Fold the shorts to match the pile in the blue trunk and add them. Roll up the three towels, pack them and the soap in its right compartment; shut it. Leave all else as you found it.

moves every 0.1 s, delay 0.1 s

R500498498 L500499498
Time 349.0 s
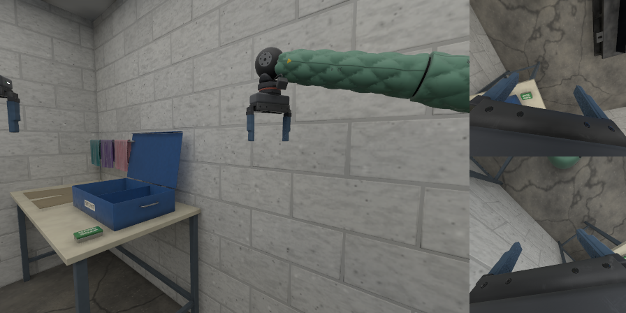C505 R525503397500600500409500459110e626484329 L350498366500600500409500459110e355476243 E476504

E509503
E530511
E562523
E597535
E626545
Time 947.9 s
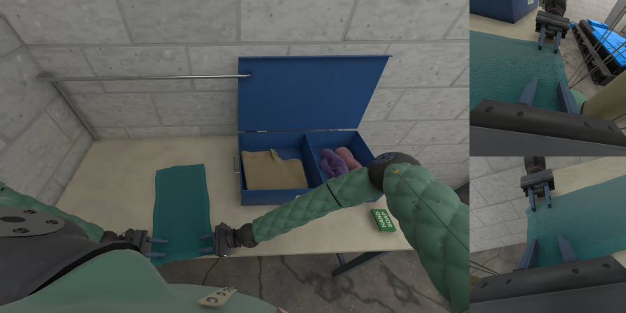C550 R463714313408538496495499600038e607608324 L432713309592538503503501400039e325579308 E520549

hold
R501501498500500499494 L501501498500500501494
R500501499500500499494
R500501499 L500501499501500501494
R501501499500500499494
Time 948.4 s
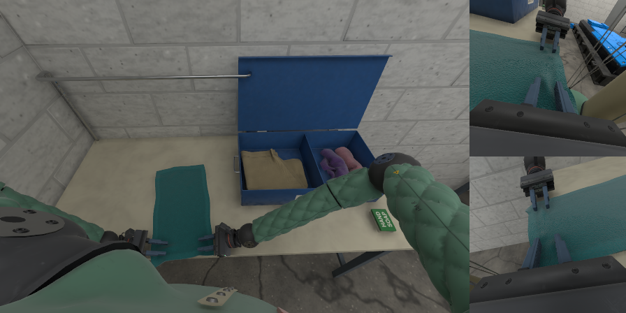C550 R463714313408538496495499600027e607608324 L432713309592538503503501400023e325579309 E520549

L500501499500500501494
R500501499501500499494
L501501499500500501494
R501501498500500499494
L500501498500500501496
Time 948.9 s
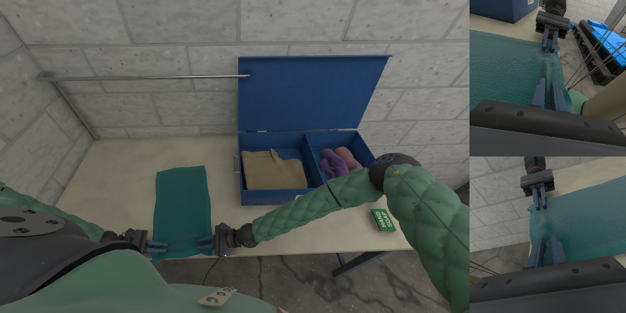C550 R463713313408538496495498600011e607608324 L432713309592538503503501400011e325579309 E520549

R501501499500500499496
L500501498500500501497
R501501498500500499497
hold
hold
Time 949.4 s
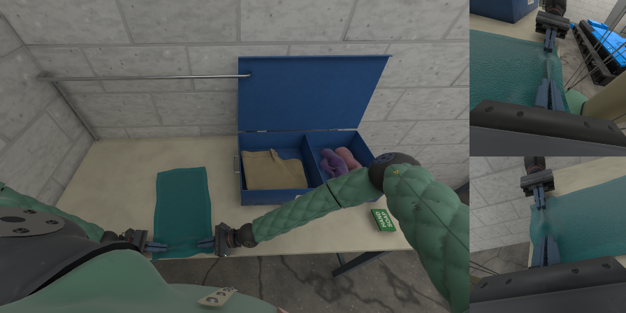C550 R463713313408538496495499600004e607608324 L432713309592538503503501400004e325579308 E520549

hold
L500501499500500501504
R501501498500500499504
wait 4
R501490500505498504500 L500490500505501497500
R501479502509497509500 L500479503510503492500
R500474504513496511500 L501474505514504489500
R499477504514496511500 L501477506515505489500
R499480505516496511500 L502480507517504491500
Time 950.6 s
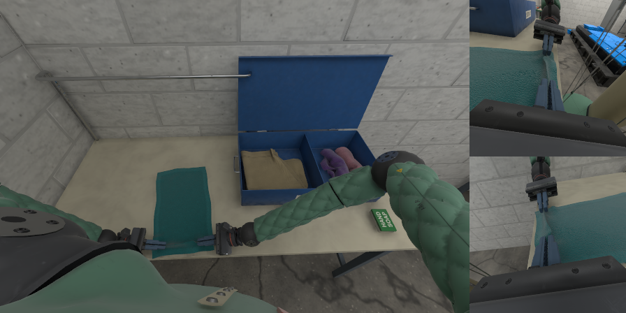C550 R464707314405530496492487599004e609606323 L432707310595530504500512401004e325577307 E520549

R499483506517496511500 L502483508517504492500
R500486507517496509500 L501486508518503493500
R500488506518497507500 L500488508519503494500
R500489505519498506500e500503499 L500489506519503495500
R500491504519498506500e499504499 L500490506519503495500
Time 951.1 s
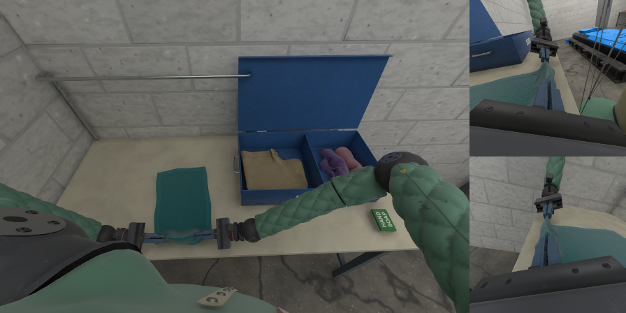C550 R463699317401515496490458590004e611607322 L432699315599515504497542409004e324577307 E520549

R499491504519498506500e502508495 L500491506520502496500
R499491504520498505500e509516487 L500492506520502496500
R500492504519498505500e509517486 L500493505520501497500
R500493505519499505500e504513491 L500493505520501497500
R499493504520499505500 L499493506520501498500
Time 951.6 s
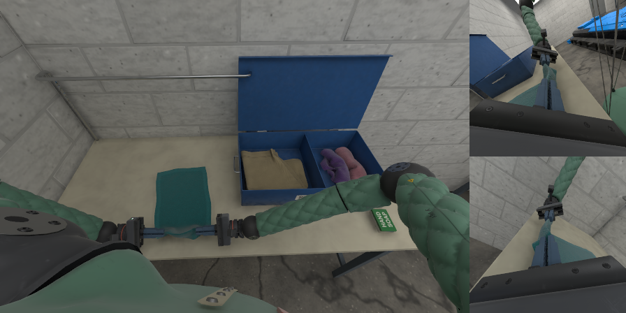C550 R463696320400507496492429570004e616613317 L432695318600506504498571430004e325577307 E520549

R499495503519500504500 L499494506519501498500
R500496502512500502500 L499496503512500498500
L500498500505500499500
hold
hold
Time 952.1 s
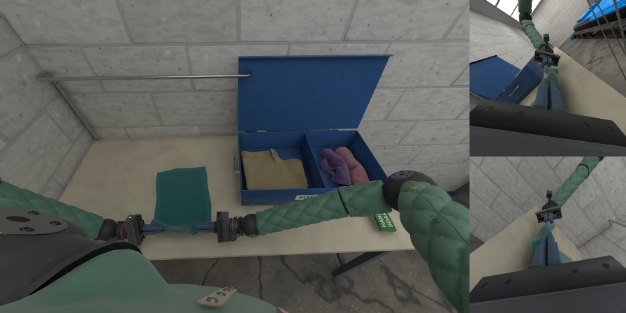C550 R462693322400502496496414550004e617616314 L431693321600502504500586449004e324578307 E520549

hold
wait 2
R500497501508500501500 L500496501508500500500
R499495503516500502500 L500495503516500499500
R499494504520500503500 L500494503520500499500
R500495504521500503500 L500495503521500499500
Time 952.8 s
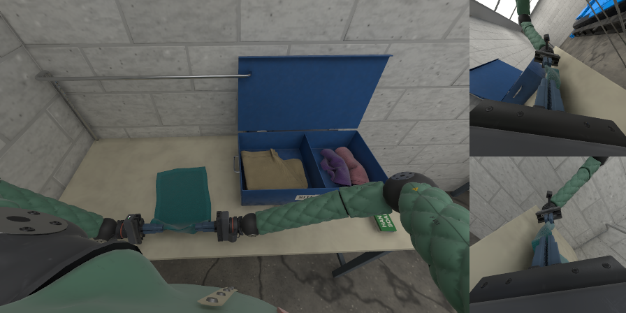C550 R462693323400502496497409541004e618617313 L431693322600501504500591458004e324577307 E520549

R500495504520500502500 L499495503521500500500
R500495503520500501500 L500495504520500501500
R499495503520500501500 L500494504520500501500
R499495503521500501500 L500494504520500501500
R500495503521500501500 L499495503521500501500
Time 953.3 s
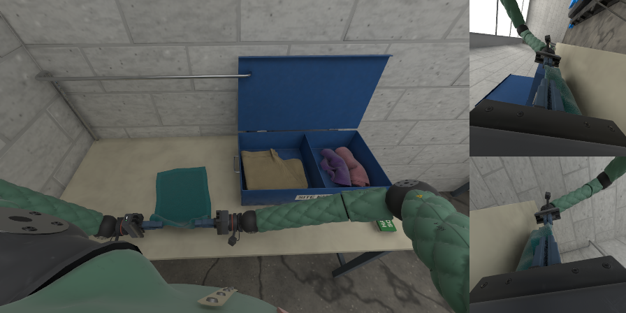C550 R461691326400500496500400506004e620621310 L430691324600500504500600494004e324576306 E520549

R500494504521500501500 L499495503521500501500
R500495504520500501500 L500495503521500501500
R500495504520500501500 L500495504520500501500
R500495503521500501500 L500495504520500501500
R499495503521500501500 L499495504520500500500
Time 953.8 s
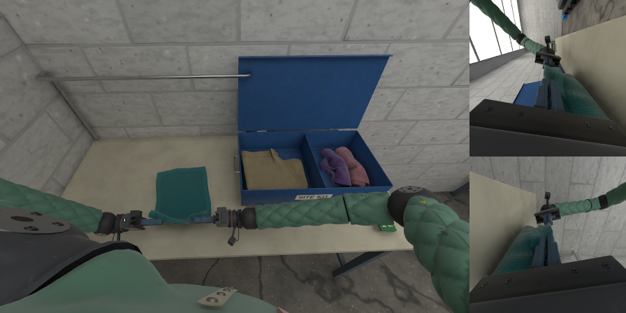C550 R461689328400500496502405470004e621624307 L430689327600500504499595530004e323575305 E520549

R499495503520500501500 L499495503520500500500
R500495503520500500500 L500495503521500501500
R500495504520501500500 L500495503521500501500
R500496503520500501500 L500495503520500501500
R500496502521500501500 L500496503520500501500
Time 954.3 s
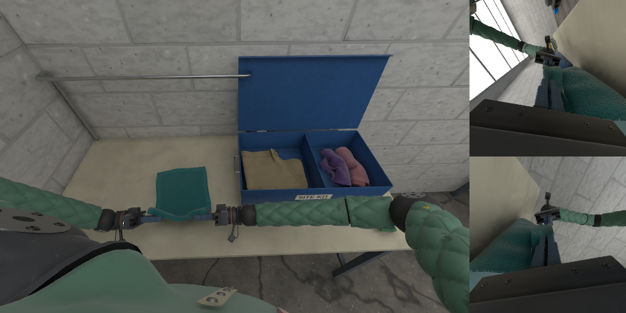C550 R460687331400500496502421438004e623627303 L429687329600500504498579562004e323574305 E520549

R500496502521500501500 L500496503521500501500
R500496502521500501500 L500496502521500501500
R500496502520500501500 L500496501520500501500
R500497501520500501500 L500497501520500501500
R500497501520500501500 L500497501521500501500
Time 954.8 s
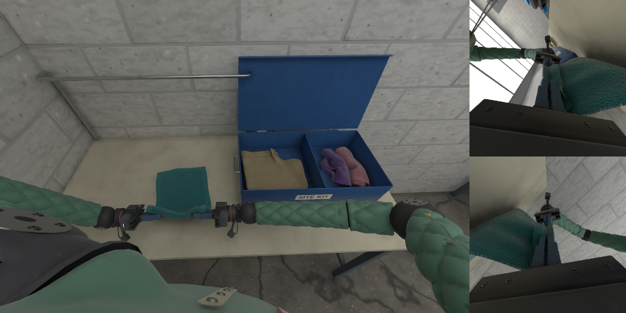C550 R460686332400500496504449414004e623631300 L429685331600500504497552586004e322573304 E520549

R500497501521500501500 L500497501521500501500
R500497501521501501500 L501497500520500501500
R500498500521501501500 L501498500520500501500
R501498499520500501500 L500499499520500500500e503504505
R501498499520500501500 L500499499521500500500
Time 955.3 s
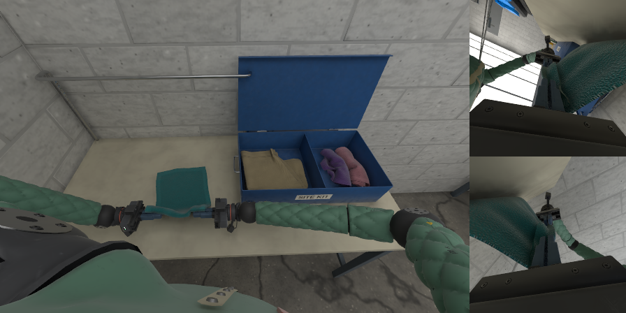C550 R460685333400500496504483402004e624635296 L429685332600500504496518598004e322572304 E520549

R501499498520500501500 L501498499521500501500
R501499498520500501500 L501499498520500501500
R501499498520500501500 L500499498520500501500
R500499498520500501500 L501499498520500501500
R500499498520500501500 L501499498520500501500
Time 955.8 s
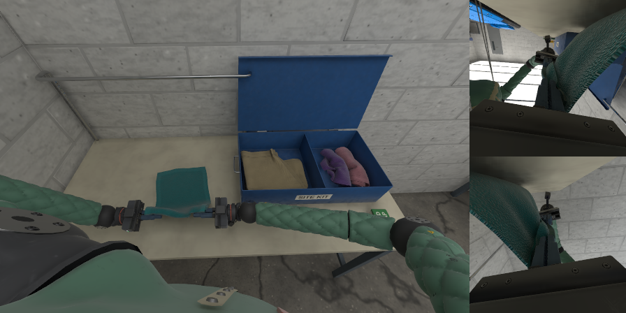C550 R460685333400500496504519402004e624639291 L429685332600500504496481598004e323572305 E520549

R500499498520500501500 L501499498520500501500
R501499498521500501500 L500499497521500501500
R501499497521500501500 L500499497521500501500
R501500497520501501500e497507495 L501499497520500501500
R500500497520501501500 L501499498520500501500
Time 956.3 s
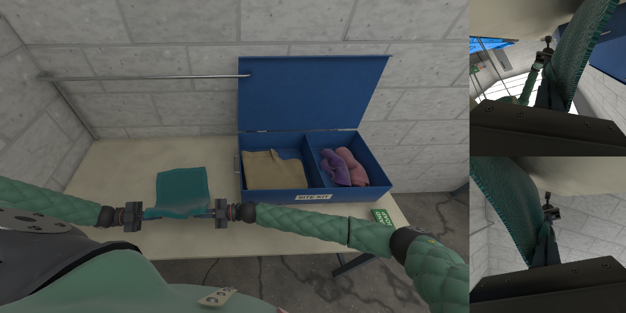C550 R460685333400500496504553415003e624644286 L429685331600500504497447585004e322572304 E520549

R501499498520500501500 L501499497520500500500
R501499497520500501500 L501500497520500500500
R501500497520500501500 L501500497521500501500
R500500496521500501500 L500500497521500501500
R501500498521500501500 L500500497520500501500
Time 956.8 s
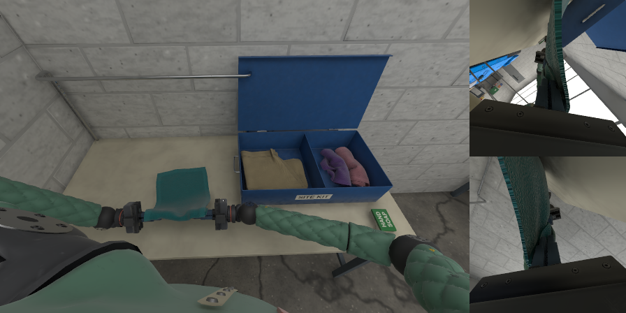C550 R460686332400500496502579439003e623648282 L429686331600500504498421561004e322573304 E520549

R501501497520500500500 L501500497520500501500
R501501497520500500500 L501501497520500501500
R500502497521500500500 L501503497521500501500
R500505496520500500500 L501505497521500502500
R500506497520500500500 L500506497520500503500
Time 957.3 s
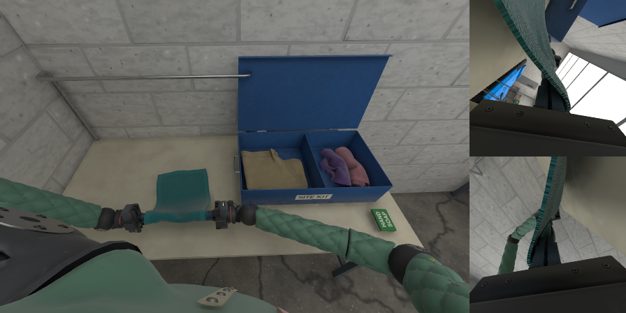C550 R460687331400501496502596472003e622652277 L429687330600500504499404529004e322574304 E520549

R501507497520500499500 L500507497519500503500
R501509496520500498500 L500509497520501503500
R501510497520499498500 L501510496520501504500
R500511497520499498500 L501510496520501504500
R500511496520499498500 L501510496520501504500
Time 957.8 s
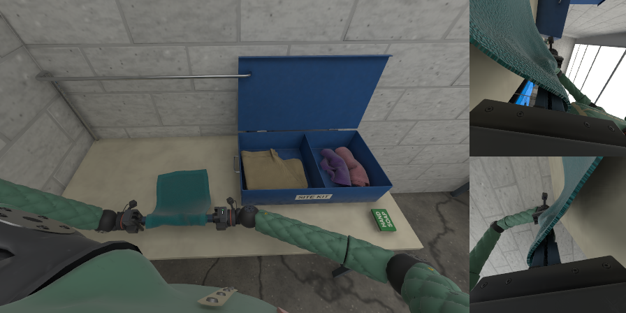C550 R460692330400504496504600507003e621656272 L429692329600504504504400494004e323576304 E520549

R501510495519499498500 L501511496519501504500
R501510495520498497500 L501510495519501504500e503506504
R501510495520498497500 L501509495519502505500
R501509495520498497500 L500509495520502505500
R501509494519498496500 L500510493519503506500
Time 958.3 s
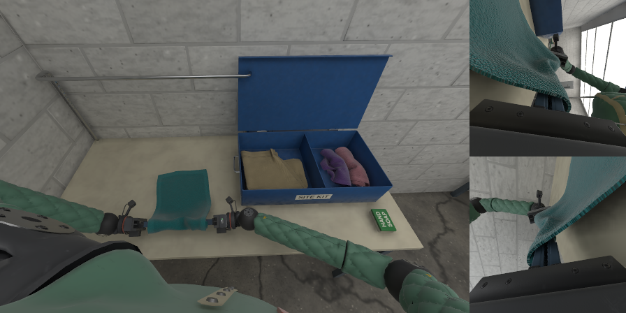C550 R460698329401510496508591542003e620659269 L429698327599510504511409460003e324578305 E520549

R500509493519498495500 L500510493518503506500
R501509492519497494500 L500509492518503507500
R501510491519496494500 L501509491518503508500
R501510491518496494500 L501509491518504508500
R501510491518496493504 L501510491518504508500
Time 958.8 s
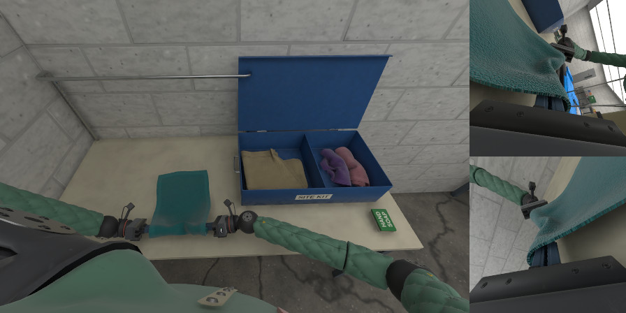C550 R460704325402520496512571570003e621658270 L429703324598520504517429432003e323579304 E520549

R502510490518495492500 L500510490517505509500
R502508491516495493500 L500509490515505509500
R501505494510497495500 L500505494510503506500
L501501497
hold
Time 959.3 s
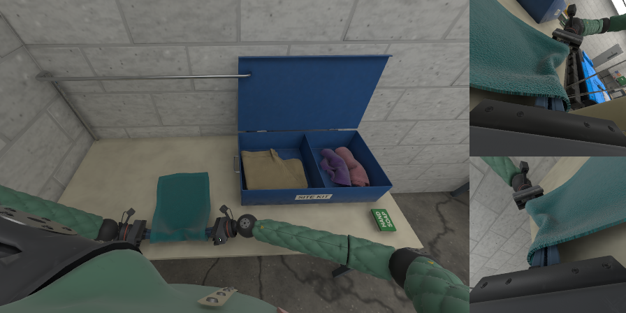C550 R460709322405532497513548587003e623652276 L429709320595532504520452414003e323578303 E520549

hold
hold
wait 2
R501500500500500500510 L500499500500500500510
R501500501500500500513 L500500501500500500513
R501500502 L500501502
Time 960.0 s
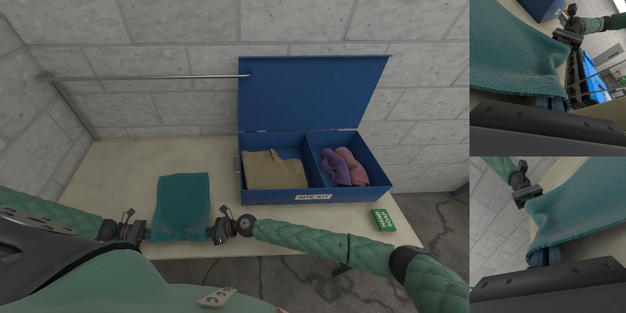C550 R461709322406533496513548587016e623652277 L429709320594533504520452414003e323578303 E520549

R502500502 L499500502
R508499501 L493498501
R515497500 L486496499
R520495500 L481494498
R520494500 L481494498
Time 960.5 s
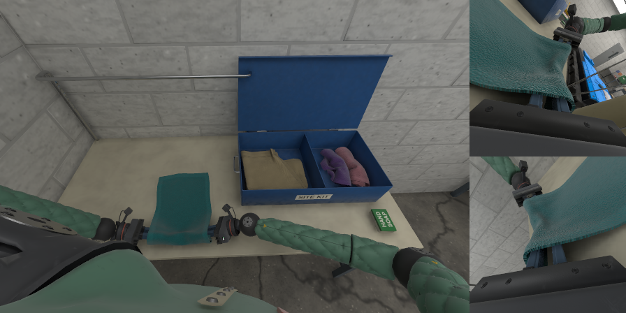C550 R465709323406533496513547587016e625652275 L425709321594533504520452414016e323577303 E520549

R520494500 L481495498
R519495500 L481495498
R519495500 L482495498
R519495499 L482495498
R520495499 L482495498
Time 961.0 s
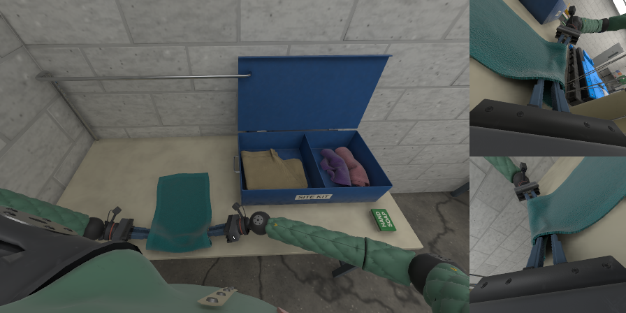C550 R474707324406533496513547587016e632649271 L415707321594533504520452414016e321571302 E520549

R518495499e510496494 L483494498
R511496500e505497498 L489496498
Re500499501
L500499499
R500499499
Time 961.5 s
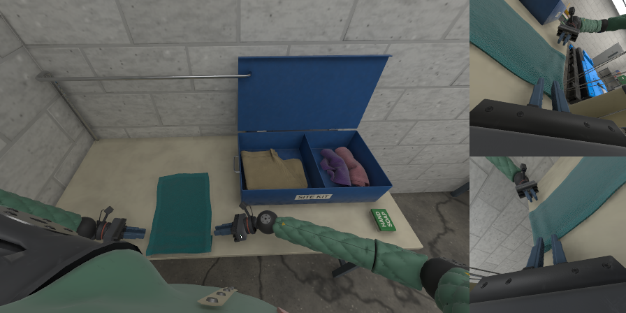C549 R480706324406533496513547587016e637647268 L409705321594533504520452414016e320568301 E520549

hold
R501497498 L501497498
R501489496494502500500 L501489497494498500500
R501482495486505500500 L501482495486495500500
R501481493475509498500 L500481493475491500500
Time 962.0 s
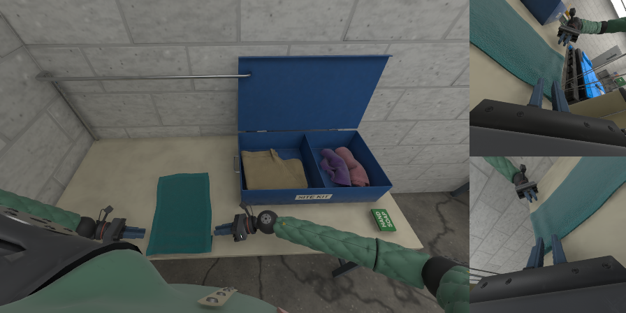C550 R480703323406533496515552584016e638646268 L409703320594533504521448418016e320567301 E520549

R501486491465512497500e508468534 L501486491465488500500
R501490492460515496500e505464540 L500491492460485501500
R500494492458516495500e501465539 L501494492459484502500
R500495492456516496500e498469535 L501495492457483501500
R500497492456516497500e496475528 L501496492456483499500
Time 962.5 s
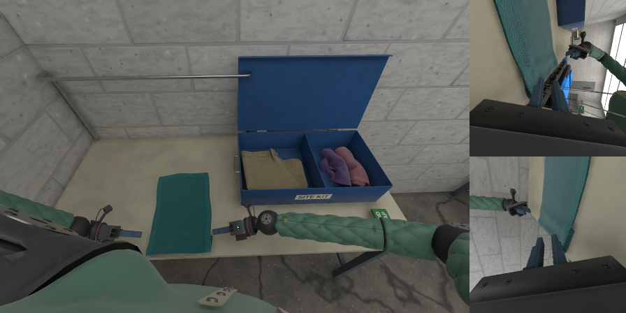C550 R480698320407536497534590529016e642630284 L409698317593537504536411473016e319559299 E520549

R500497492455517497500e495480523 L502497492455482499500
R498497492456518498500e494484519 L502497493456482499500
R497498493456518498500e493488517 L503497493456482498500
R497498493456517498500e492490516 L504498493456482498500
R496498493455517498500e491490516 L505498493455482498500
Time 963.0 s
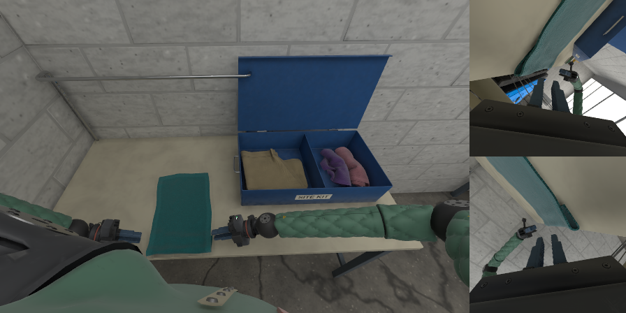C550 R479697316407537497533577446016e641620295 L410697314593537504529422555016e318557299 E520549

R494498494456518498500e490491515 L505498494455482498500
R493498494456518498500e490494513 L506498495455482498500
R494499495456518498500e490495513 L506498495455482498500
R495498496456518499500e490494513 L505498496455482499500
R494498497456518499500e489494513 L505498498455482499500
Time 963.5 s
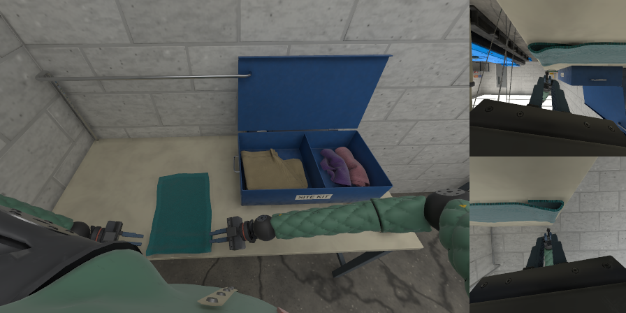C550 R476697314407538497508512401016e637616300 L412697311593537504501488599016e319558299 E520549

R494498498454518498500e489495512 L505498499454481498500
R494499498456517498500e488496512 L506499499455482498500
R493499499455518498500e488496512 L506499499454482498500
R493499499456518498500e488495512 L506498499455482498500
R493498499455518498500e488495512 L506498498454481498500
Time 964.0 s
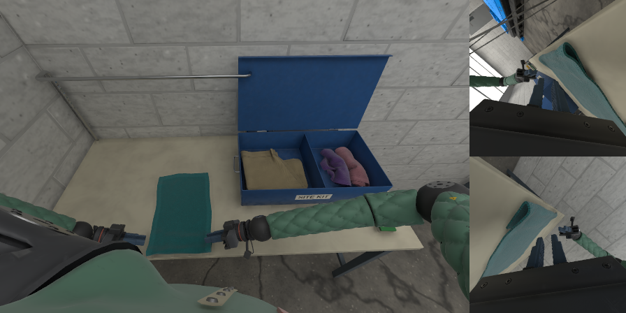C550 R472697314407538496477437426016e633615305 L415697311593537503472563572016e319559299 E520549

R493498498456518499500e488495512 L506499499454481499500
R493499498456518499500e487495513 L506499499455482499500
R493499498456518498509e487494513 L506498499455482498509
R494499499455518498500 L506499499455481498500
R495499498456518498539 L506500499455482499540
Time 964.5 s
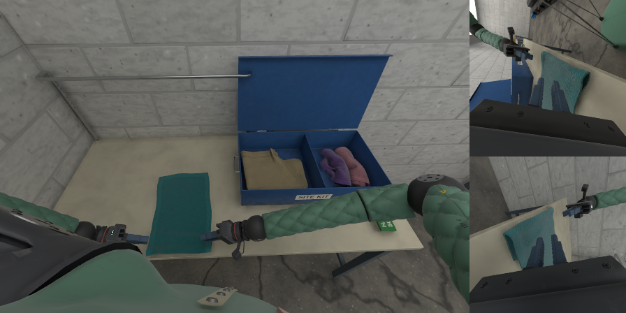C550 R469697313407538496462407503016e629613309 L418697311593537503463593493016e319560299 E520549

R495500498454519498500 L506500499454481499500
R495502498455518497540 L505501499456481499534
R495503499455519497525 L506503498455481499500
R495504499457518497500 L507505498457482499500
R495510498463516498500 L507509499463485499500
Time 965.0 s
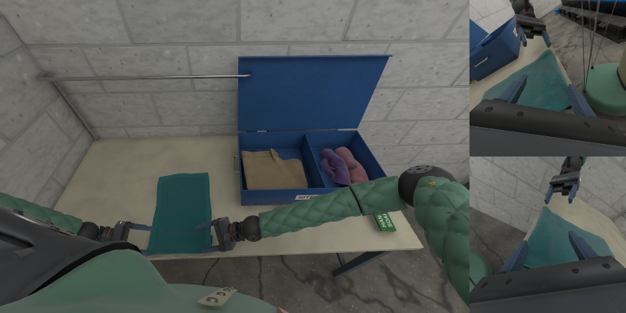C550 R466698313408539496473444579080e624610314 L421698311592539504480556419080e319561299 E520549

R494512499469513499500 L506513499469487499500
R496512498480508499500 L504512499480491499500
R498507499491504499500 L503507499490495500500
R499505498496502500500 L502504499495498500500
R500504497497502500500 L502503498497499500500
